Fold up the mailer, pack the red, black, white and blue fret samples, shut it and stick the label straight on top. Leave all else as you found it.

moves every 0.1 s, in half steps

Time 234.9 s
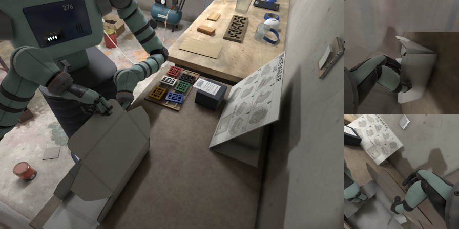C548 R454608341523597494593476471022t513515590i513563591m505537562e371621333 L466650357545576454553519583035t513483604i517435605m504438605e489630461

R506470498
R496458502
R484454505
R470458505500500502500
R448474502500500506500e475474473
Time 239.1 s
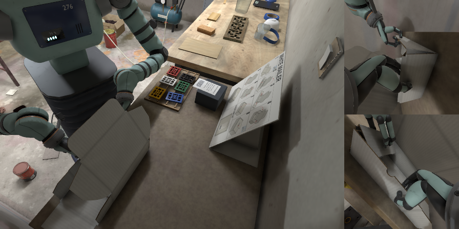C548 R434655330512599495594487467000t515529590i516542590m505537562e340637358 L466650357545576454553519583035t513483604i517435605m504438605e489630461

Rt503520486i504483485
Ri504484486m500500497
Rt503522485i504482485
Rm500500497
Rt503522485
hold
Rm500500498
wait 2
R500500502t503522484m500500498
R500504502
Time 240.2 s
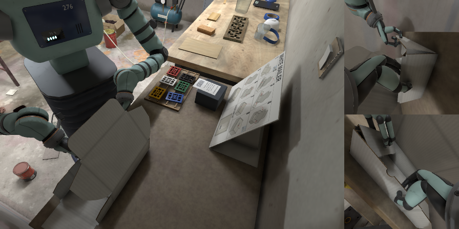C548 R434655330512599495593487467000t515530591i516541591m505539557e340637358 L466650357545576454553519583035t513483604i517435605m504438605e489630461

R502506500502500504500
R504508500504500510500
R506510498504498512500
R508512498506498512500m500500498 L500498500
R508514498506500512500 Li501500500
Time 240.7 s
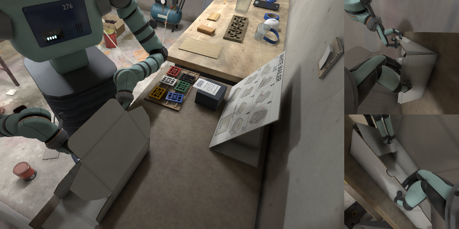C548 R434655329503600499594497466000t515529590i516541590m505540555e344636355 L466650357545576454553519583035t513484604i517435605m504438605e489630461

R508514498506500512500
L500502496500504500500
R502512500502498504500 L502506494500508500500
L504510492
L506514492
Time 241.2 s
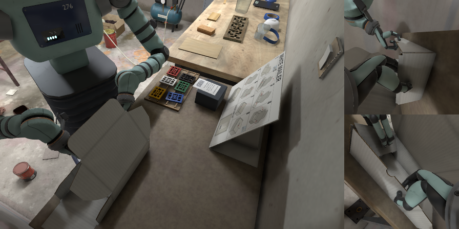C548 R435655329499600501594502467000t515529590i517541590m505540554e347636352 L466652356544576452556519581035t513484604i518435605m504438605e491629461

R500512502500500500500 L506516492
L508518492
L508514494
L506508498
L504504498
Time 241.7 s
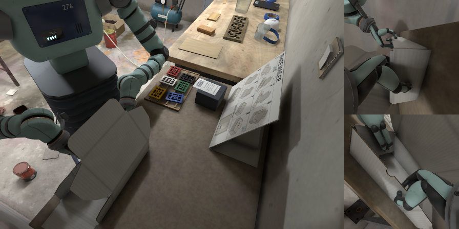C548 R435655329499600501594502466000t515529590i517541590m505540554e347636352 L467656355544576452556519581036t513484604i518434605m504438605e491629461

hold
hold
L502500500t500496500i500502500
L504500502502498500500t501487498i499508499m500503499
L506500502506496498500t502482496i499512498m500505499
L504500502508494498500t502483496i499512498m500505499
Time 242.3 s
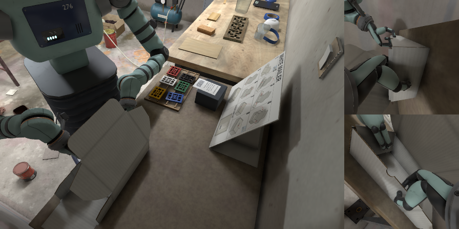C548 R435655329499600501594502466000t515529590i517541590m505540554e347636352 L468656355546577455554516583024t514478603i517440604m504441604e490630460

L502500502508492496500t501484496i500510498m500505499
L500500502508492496500t501484495i500509498m500505499
L498498500510492496500t502484495i500509498m500505499
L498498500510492496500t502484495i500510498m500504500
L500500502508494496500t503483494i500511497m500504499
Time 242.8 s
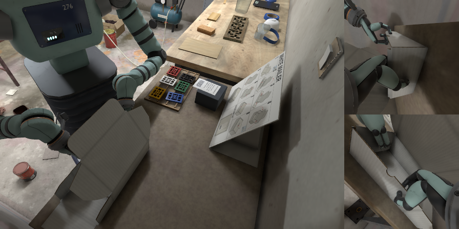C548 R435655329499600501594502466000t515529590i517541590m505540554e347636352 L469657356552578465548507587014t513472603i517445604m504446604e487631458

L500500502508494498500t503482494i500512497m500505499
L500502502508494498500t503481493i500514496m500506498
L500504502506494496500t504481492i499515495m500507498
L500506502504494498500t504480492i499515495m500508498e496500494
L502506502504496498500t505479491i499515495
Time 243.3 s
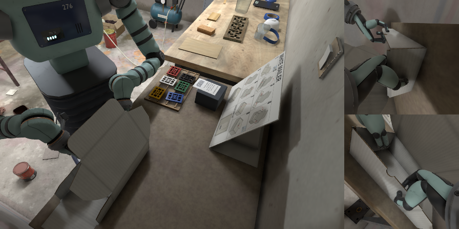C548 R435655329499600501594502466000t515529590i517541590m505540554e347636353 L469657357555578472544501590009t511469603i517447604m503448604e485632455

L502506502t506478490i500515495m501508497
Lt506477489i500516494m501509496
Lt507476488i500517493m501510496
Lt507475488
hold
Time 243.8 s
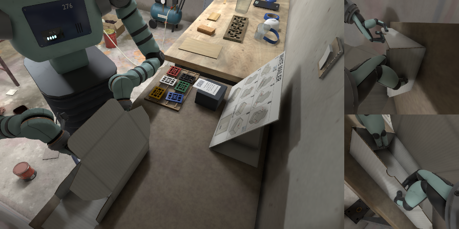C548 R435655329499600501594502466000t515529590i517541590m505540554e347636353 L469658357556578473544500590007t511468603i518449604m504449604e485632455

Lt507473487i499517493m500510496
Lt507473485i499518492
L500508502t507476488i499516494
L502512500t507479490i500513495m500508496
L502516500t507481492i500512496m500508497
L502518502t508483493i501510497m500507498
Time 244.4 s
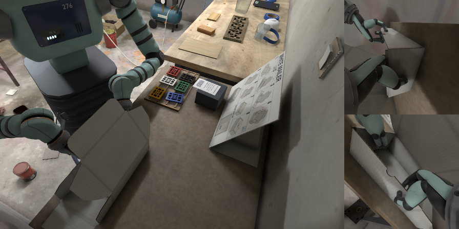C548 R435655329499600501594502466000t515529590i517541590m505540554e347635353 L469658357556578472544501590005t510468603i517450604m504450603e485632455

L502522502t504484493m500504499
L504522502t504485494i500508497
L504520502i500507497
L504522502502500500500t505486495
L504522502t505487495i500506498
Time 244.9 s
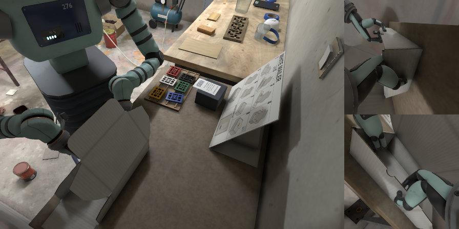C548 R435655329499600501594502466000t515529590i517541590m505540554e347635353 L469660357555579473543500590004t509467602i517451603m503450604e485632456

hold
hold
Lm500503499
L506520502
L506524502
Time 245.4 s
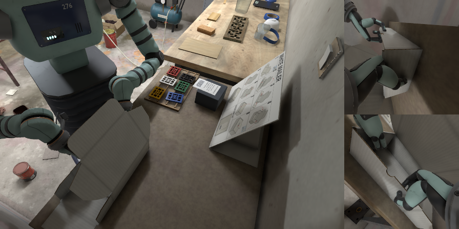C548 R435655329499600501594501466000t515529590i517541590m505540554e347636353 L469660357555580474543500590005t509468602i517451604m503450604e485632455

L506528502
Rt503523485m500498499
hold
hold
R504500498500500500500
hold
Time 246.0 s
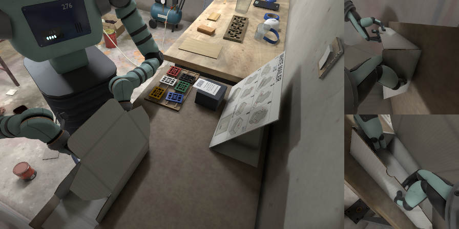C548 R435655329499600501594501466000t515529591i516541591m505538553e347636353 L469661357554580475542500591005t509468602i517451604m503450604e485633455

hold
hold
R502500498
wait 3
Rt503522486
R504500498t501511494i502491493
Rt500499500i500499500
Ri500501500
Rt500498500i500502501
Rt500498500i500503501
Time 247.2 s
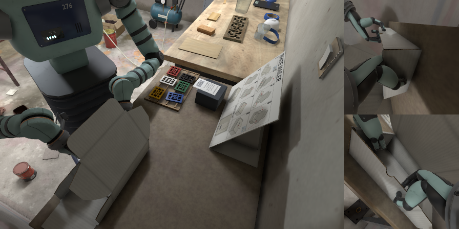C548 R435655329499600501594501466000t515527591i516542591m505538553e347636353 L469661358554580475542500591005t509468602i517451604m503450604e485632455

R502500500t500497500i499504501
Rt499492499i498512500m500500503
Rt499488499i498516499m500499507
Rt498486500i498519499m500499506
Rt498485505i498518501m500499509
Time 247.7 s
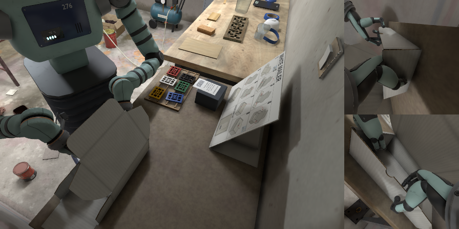C548 R435655329499600501594501466023t514514591i514561591m505537559e347636352 L469661357554580475542500591005t509468602i517451604m503450604e485632455

Rt499485510i499515506m500499508
Rt499490507i499511506m500500504
Rt500496503i500507505m500500502
Rt500500499i500503502
Rm500501500
Rm500500499
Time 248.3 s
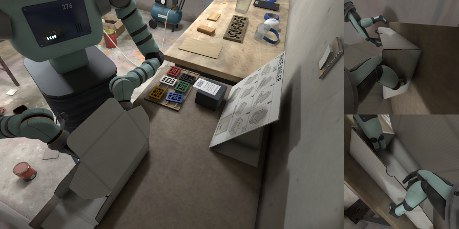C548 R435655329499600501594501466041t513503598i513576598m505537564e347636353 L469661358554580474543500590005t509468602i517451604m503450604e485632455

hold
hold
R502490500m500500499
R500474500
R502464500498498494500m500500499
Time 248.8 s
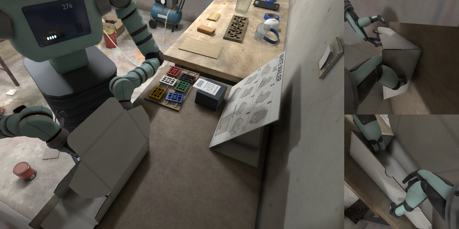C548 R435654329499600501594501466041t513503598i513576598m505537563e348635352 L469661358554580474543500590005t509468602i517451604m503450604e485632456

R506460498493498484500
R508464498491500474500
R508472498491500468500
R508478496489498464500
R508480496487498464500
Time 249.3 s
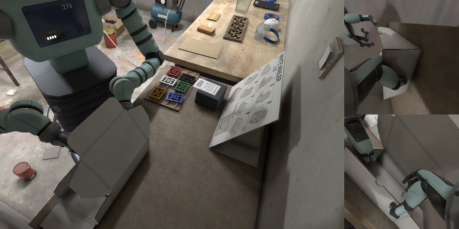C548 R437644329520598494592479468041t513503598i513576598m505537562e341636356 L469661358554580474543500590005t509468602i517451604m503450604e485632456

R510482498489498464500
R510482498489498464500
R518476493489500464500
R528470489489500464500
R539464482489498466500
